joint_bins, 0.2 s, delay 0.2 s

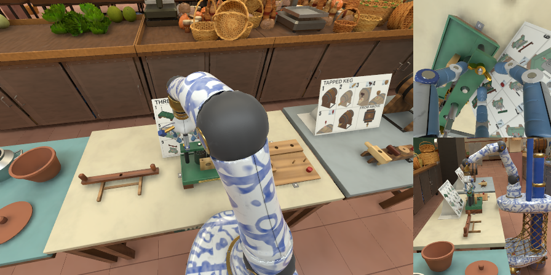R joints -44 21 -25 98 9 63 12, 472 187 196, 1 0 -100, 100 9 1, 48, tips 0 -33 147, 27 15 147, -27 15 147. Torso joints 459. Base. Head -5 48. Camera 18 144 721, 67 -6 -74, -9 -100 0

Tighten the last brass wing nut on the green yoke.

128 128 128 128 128 128 128 81 128 129 128 127 128 128 129 128 128 128 128 128 128 128 128
